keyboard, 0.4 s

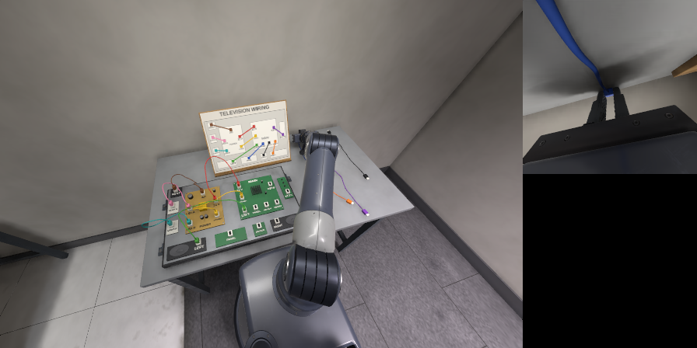R 222 707 882, -18 57 80, -98 0 -22, 16. Base. Head -15 51. Camera 723, 0 78 63, 100 0 0

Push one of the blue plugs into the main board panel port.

> r12 x16
